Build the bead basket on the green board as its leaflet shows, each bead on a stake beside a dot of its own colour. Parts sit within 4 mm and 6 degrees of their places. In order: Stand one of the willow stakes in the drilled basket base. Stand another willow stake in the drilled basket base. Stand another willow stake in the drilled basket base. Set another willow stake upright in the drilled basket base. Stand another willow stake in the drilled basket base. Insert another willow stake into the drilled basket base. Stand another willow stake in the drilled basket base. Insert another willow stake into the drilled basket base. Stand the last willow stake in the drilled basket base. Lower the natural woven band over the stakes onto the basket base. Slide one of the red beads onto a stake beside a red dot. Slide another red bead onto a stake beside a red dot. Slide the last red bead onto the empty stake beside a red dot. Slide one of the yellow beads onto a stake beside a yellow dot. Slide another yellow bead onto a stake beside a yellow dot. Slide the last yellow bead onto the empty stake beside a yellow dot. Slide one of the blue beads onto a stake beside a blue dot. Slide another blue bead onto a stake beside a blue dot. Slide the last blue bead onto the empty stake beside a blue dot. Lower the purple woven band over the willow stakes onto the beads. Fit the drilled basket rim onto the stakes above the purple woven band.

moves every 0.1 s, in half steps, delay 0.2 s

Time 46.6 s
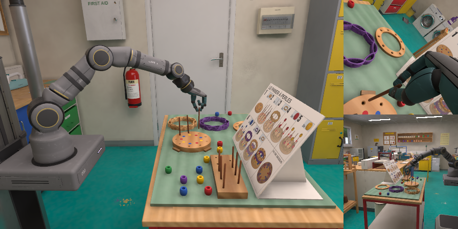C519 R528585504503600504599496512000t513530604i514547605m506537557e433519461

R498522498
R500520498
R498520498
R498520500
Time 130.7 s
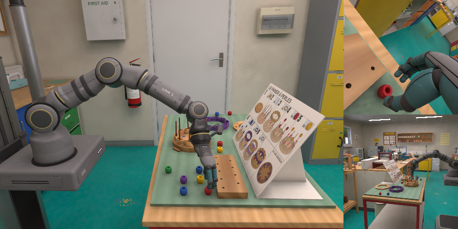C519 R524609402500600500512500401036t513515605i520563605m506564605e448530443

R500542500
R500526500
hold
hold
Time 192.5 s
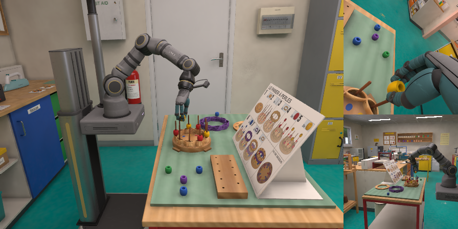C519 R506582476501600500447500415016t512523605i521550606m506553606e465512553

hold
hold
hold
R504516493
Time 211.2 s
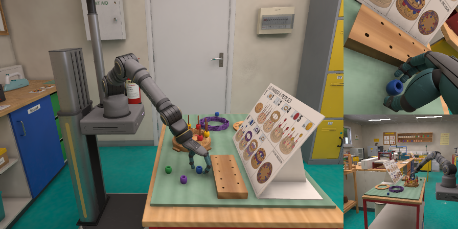C519 R520617431500600500584500445036t513515605i520564605m505563605e451530494

Rt500506500i500495500m500495500
hold
Rt500505500i500495500m500495500
Rt500505500i500495500m500495500
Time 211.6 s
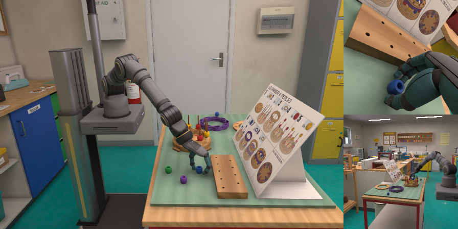C519 R520617431500600500584500445029t513519605i520560605m505560605e452531494

Rm500495500
Rt500504500i500495500m500495500
Rt500501500i499500500m500499500
Rt500505498i499498499m500498498
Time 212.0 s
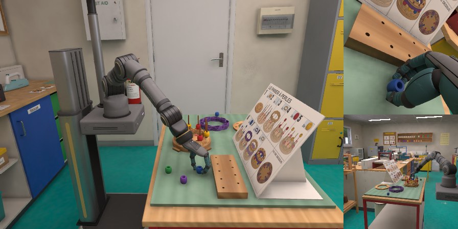C519 R520617431500600500584500445020t513523605i521556605m505555606e452531494

Rt501509497i499497499m500497498
R500496500
R500476502i499496499
R501448504i499495499m500496499
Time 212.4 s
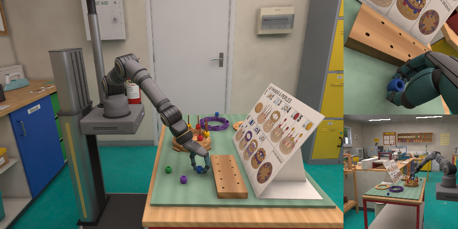C519 R520617431500600500584500445018t513524604i520556605m505555605e452531494

R505416517498494500500
R508398534500490500500
R512398562500480500500
R518410585500472500500
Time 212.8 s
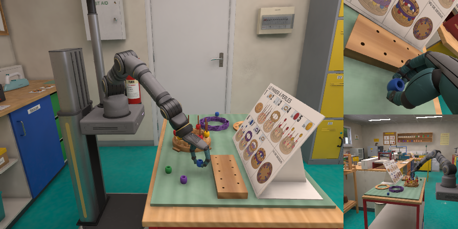C519 R520609432500600500584500446018t513525604i520555605m505554605e451527496

R524426607500466500500
R526440617500462500500
R527446623502460500500
R527450623502460500500
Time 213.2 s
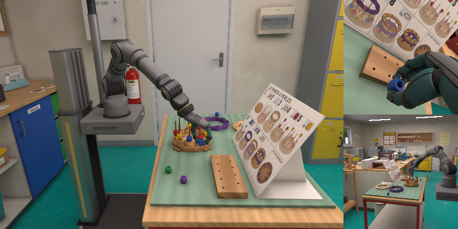C519 R523594446500600499591499460018t513525604i520555605m505554605e447517503

R529450624502460500500
R529452624500460500500
R528452626502460502500
R527454623502460500500
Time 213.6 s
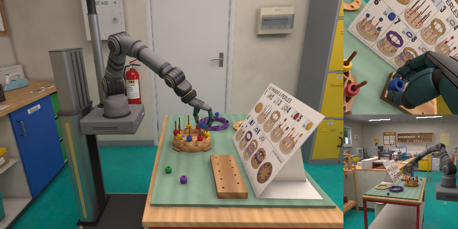C519 R528586466500600499598500480018t513525604i520555605m505554605e443509510

R527460623502460500500t500507499m500497499
R526472617500462500500
R521498592500470500500
R515524560
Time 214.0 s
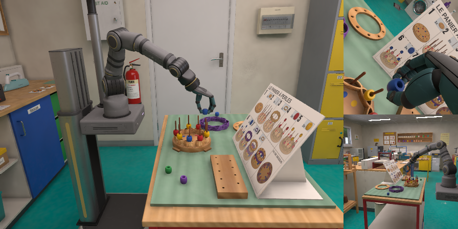C519 R532579486500600499600500503018t513524604i520555605m505554605e441505516

R507530526502490500500
hold
hold
R500502500
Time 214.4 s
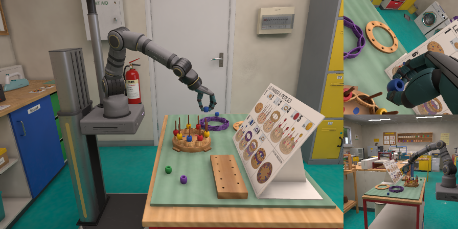C519 R534581495500600499599500514018t512524605i520555605m505554605e442504518

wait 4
R500500498
hold
hold
R499516496
R499530494
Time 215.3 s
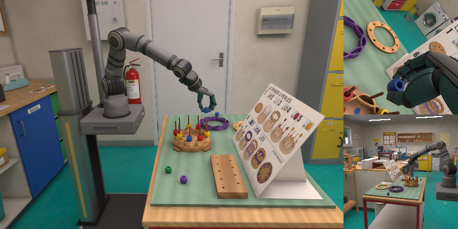C519 R534582495500600500599500514018t512524605i520555605m505554605e442505517

R499538494
R499536496
R498532500
R500532500
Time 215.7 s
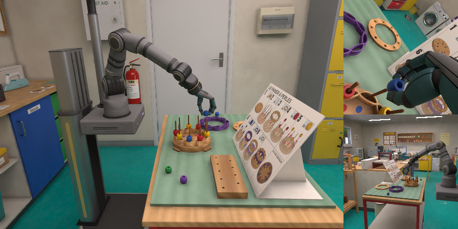C519 R534586495500600500599500514018t512524605i520555605m505554605e443506516

R502546500
R502562500
R500572500
R500572502
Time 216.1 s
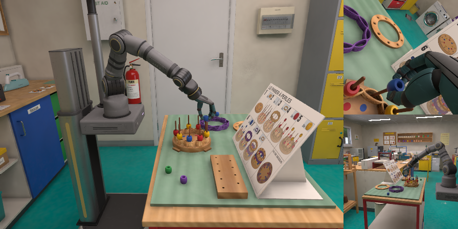C519 R534592495500600500599500514018t512524605i520555605m505554605e444507513

R500558500
R500542500
R500524500
hold
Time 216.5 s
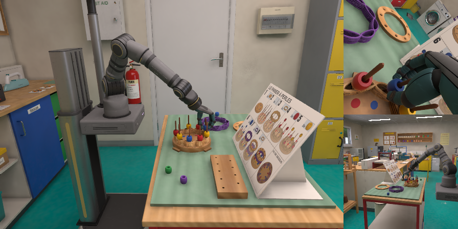C519 R534603495500600500599500514018t512524605i520555605m505554605e447512509

hold
hold
hold
hold
